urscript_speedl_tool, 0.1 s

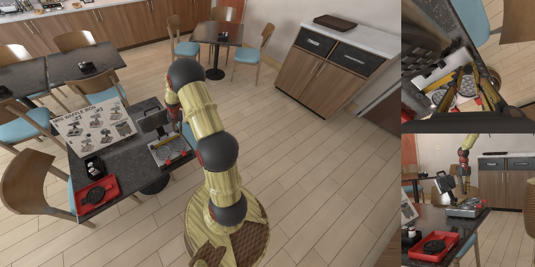R -159 846 640, -1 100 0, 100 1 7, 25. Camera 1732, 0 81 59, 100 0 0

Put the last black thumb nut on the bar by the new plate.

speedl(in_tool([-0.011, 0.002, 0.016, 0.00, 0.00, -0.04]), a=5)
rq_move(223)
